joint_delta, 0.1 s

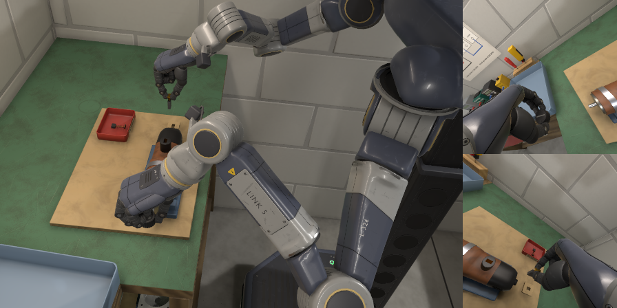R joints 27 53 -66 107 19 -98 54, 512 -87 1034, 6 0 -100, 100 -6 6, 0, tips 15 38 124, 16 55 125, 7 45 63, -10 43 55, -22 42 50. L joints 65 55 -67 114 37 -93 36, 482 290 1044, 0 0 -100, -98 -18 0, 21, tips 15 -27 124, 24 -64 125, 6 -63 125, -10 -43 56, -22 -42 51. Torso joints 646. Base. Camera 338 762 1685, 1 -72 -70, -99 -8 8

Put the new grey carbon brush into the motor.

R406535503462497472556500t502513495i502487495m500500500r500500500l500500500 L500501501500501499500485t502480494i498509497m500509497r500500500l501501501 B500500500
